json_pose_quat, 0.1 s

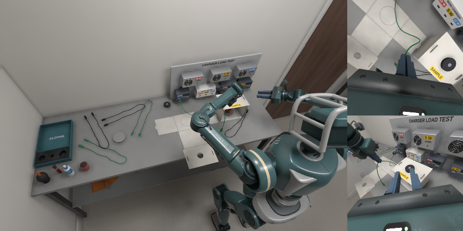R 484 -146 276, 66 65 -38, 70 -71 0, 26. L 514 99 209, 25 13 -96, 44 -90 0, 2. Base. Camera -139 670 1139, 57 -23 -79, -33 -94 3
{"right": {"position": [0.484, -0.146, 0.276], "rotation": [0.211, -0.768, -0.317, -0.515], "gripper": 0.026}, "left": {"position": [0.514, 0.099, 0.209], "rotation": [0.033, -0.964, -0.226, -0.139], "gripper": 0.002}, "base": [0.000, 0.000, 0.000]}

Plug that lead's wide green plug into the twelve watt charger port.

{"left": {"position": [0.514, 0.098, 0.209], "gripper": 0.000}}
